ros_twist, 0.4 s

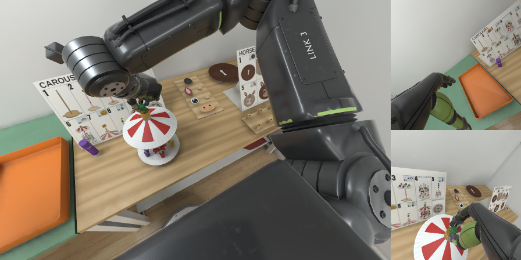R 437 -39 278, 17 15 -97, 67 -74 0, 14, tips 15 30 125, 24 58 126, 6 62 126, -10 43 56, -22 42 51. L 330 483 397, -1 0 -100, -100 0 1, 96, tips 15 12 123, 21 -106 124, 4 -106 125, -13 -107 122, -28 -104 102. Base. Head -29 54. Camera 86 -32 581, 51 -28 -81, -48 -88 0

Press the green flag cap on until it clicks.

right_twist: {linear: {x: 0.000, y: 0.000, z: 0.000}, angular: {x: 0.00, y: 0.00, z: 0.00}}
right_gripper: {position: 0.037}
right_thumb: {thumb_x: 0.000, thumb_y: -0.019, thumb_z: 0.000}
right_index: {index_x: 0.000, index_y: 0.033, index_z: -0.001}
right_middle: {middle_x: 0.000, middle_y: 0.022, middle_z: -0.001}
right_ring: {ring_x: 0.000, ring_y: -0.004, ring_z: 0.012}
right_little: {little_x: -0.001, little_y: -0.006, little_z: 0.011}
left_twist: {linear: {x: 0.000, y: 0.000, z: 0.000}, angular: {x: 0.00, y: 0.00, z: 0.00}}
left_gripper: {position: 0.096}
left_thumb: {thumb_x: 0.000, thumb_y: 0.000, thumb_z: 0.000}
left_index: {index_x: 0.000, index_y: 0.000, index_z: 0.000}
left_middle: {middle_x: 0.000, middle_y: 0.000, middle_z: 0.000}
left_ring: {ring_x: 0.000, ring_y: 0.000, ring_z: 0.000}
left_little: {little_x: 0.000, little_y: 0.000, little_z: 0.000}
cmd_vel: {linear: {x: 0.000, y: 0.000}, angular: {z: 0.000}}
head: {pan: 0.00, tilt: 0.00}
